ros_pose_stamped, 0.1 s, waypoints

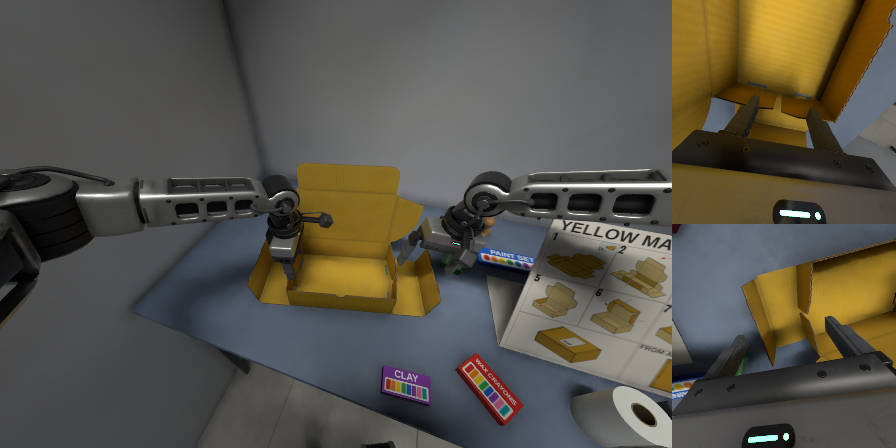R 406 -233 117, 4 21 -98, 15 97 21, 108. L 460 74 82, 1 0 -100, -99 15 -1, 66. Base. Head -4 45. Camera 120 -6 543, 71 -5 -70, -7 -100 0
right_pose: {position: {x: 0.4062, y: -0.2334, z: 0.1168}, orientation: {x: 0.077, y: 0.991, z: 0.106, w: 0.011}}
right_gripper: {position: 0.1081}
left_pose: {position: {x: 0.4600, y: 0.0740, z: 0.0822}, orientation: {x: -0.650, y: 0.760, z: -0.004, w: 0.003}}
left_gripper: {position: 0.0662}
base: {forward: 0.0000, left: 0.0000, turn_left: 0.000}
head: {pan: -0.071, tilt: 0.779}

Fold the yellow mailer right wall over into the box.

right_pose: {position: {x: 0.4060, y: -0.2314, z: 0.1151}, orientation: {x: 0.077, y: 0.992, z: 0.104, w: 0.010}}
left_pose: {position: {x: 0.4561, y: 0.0764, z: 0.0683}, orientation: {x: -0.650, y: 0.760, z: -0.002, w: -0.004}}
left_gripper: {position: 0.0674}
base: {forward: -0.0001, left: -0.0001, turn_left: 0.000}
